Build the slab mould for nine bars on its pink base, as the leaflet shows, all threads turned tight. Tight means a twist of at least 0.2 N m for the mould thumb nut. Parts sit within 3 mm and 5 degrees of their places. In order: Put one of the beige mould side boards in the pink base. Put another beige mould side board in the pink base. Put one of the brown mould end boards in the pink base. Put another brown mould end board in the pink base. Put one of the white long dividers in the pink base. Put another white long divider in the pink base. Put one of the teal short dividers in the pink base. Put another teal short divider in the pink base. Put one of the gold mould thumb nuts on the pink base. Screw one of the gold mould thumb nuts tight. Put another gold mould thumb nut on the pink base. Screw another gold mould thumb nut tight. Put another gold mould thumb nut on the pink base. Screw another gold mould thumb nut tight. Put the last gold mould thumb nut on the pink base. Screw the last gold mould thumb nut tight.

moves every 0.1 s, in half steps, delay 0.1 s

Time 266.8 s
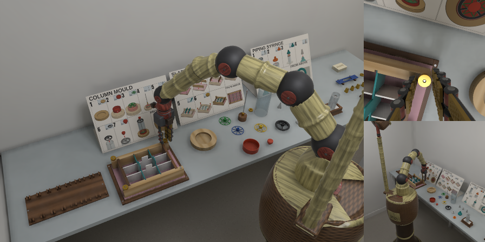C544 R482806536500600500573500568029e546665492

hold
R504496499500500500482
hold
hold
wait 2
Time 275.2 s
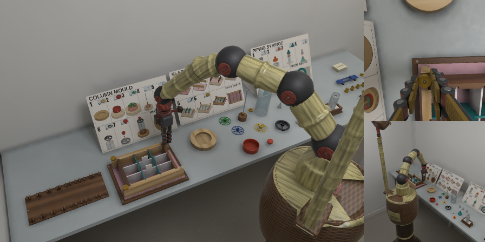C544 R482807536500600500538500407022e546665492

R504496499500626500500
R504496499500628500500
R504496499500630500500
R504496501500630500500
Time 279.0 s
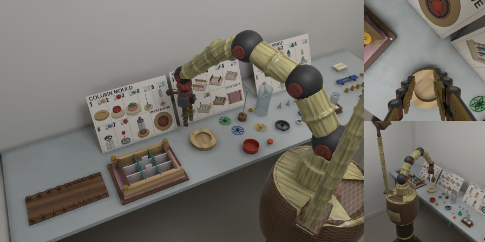C544 R512796560509600499527499596034e560656503

R611496589499488488500
R611498587499488488500
R611500587499488488500
R611498587499488488500
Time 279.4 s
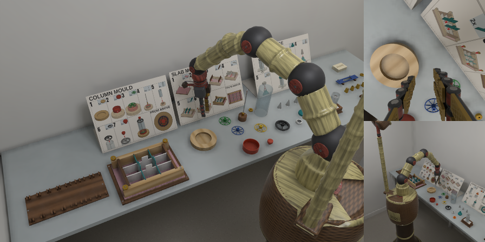C544 R534796578516599498519499598034e569658513

R609498587499488488500
R609496587500488490500
R608498585497488488500
R610498585498488490500
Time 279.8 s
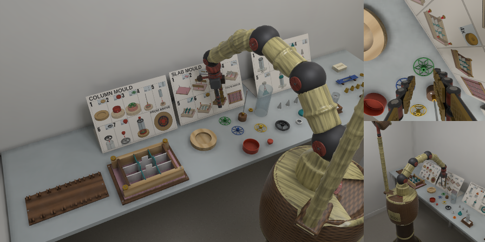C544 R556796596523597498511500599034e578662523

R611504581500490492500
R614512574501494494500
R614526557
R610538538
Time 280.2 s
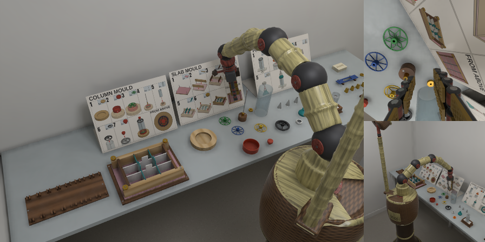C544 R579798612528596497505501600034e589669532

R591542520
R565534507
R533520499
hold
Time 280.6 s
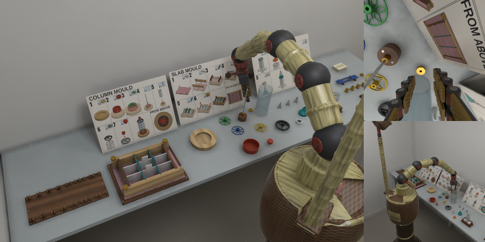C544 R596807616528596497505501600034e598675537

R498496499
hold
R501496498
hold
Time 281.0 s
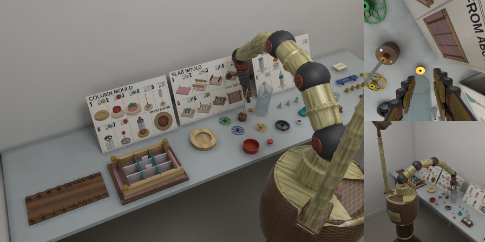C544 R596807616528596498505501600035e599675537

hold
R499494494
hold
hold
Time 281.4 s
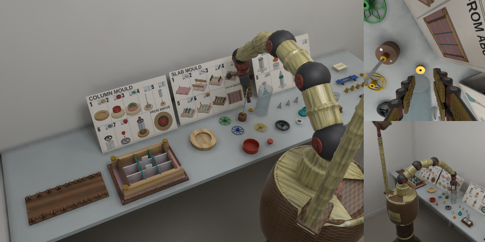C544 R596807616528596498505501600034e599675537

hold
hold
R506510492
R513526487
R518540481
